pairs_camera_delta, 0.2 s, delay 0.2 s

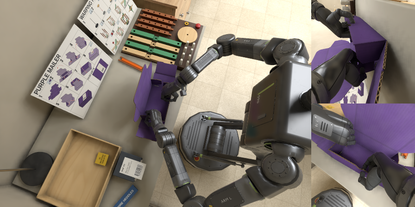R 78 -12 1015, 11 63 76, -98 -6 19, 0, tips 19 35 106, 20 49 106, 7 46 62, -11 44 56, -22 42 51. L -55 72 982, -74 -3 67, -30 91 -28, 0, tips 16 -38 104, 19 -52 108, 7 -45 63, -10 -43 56, -22 -42 51. Base. Camera 999, 0 -31 -95

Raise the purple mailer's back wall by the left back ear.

R: position x=-1 y=+1 z=+7 rotation rx=+0.0 ry=+0.7 rz=+0.7 thumb thumb_x=+2 thumb_y=+22 thumb_z=-13 index index_x=+4 index_y=-14 index_z=-11 middle middle_x=+0 middle_y=+0 middle_z=+0 ring ring_x=+0 ring_y=-1 ring_z=+1 little little_x=+0 little_y=+0 little_z=+0 | L: position x=-4 y=+3 z=+10 rotation rx=+2.1 ry=-11.1 rz=+1.0 thumb thumb_x=+5 thumb_y=-20 thumb_z=-11 index index_x=+5 index_y=+19 index_z=-15 ring ring_x=+0 ring_y=+0 ring_z=+0 little little_x=+0 little_y=+0 little_z=+0 | base forward=+0 left=+0 turn_left=+0.0
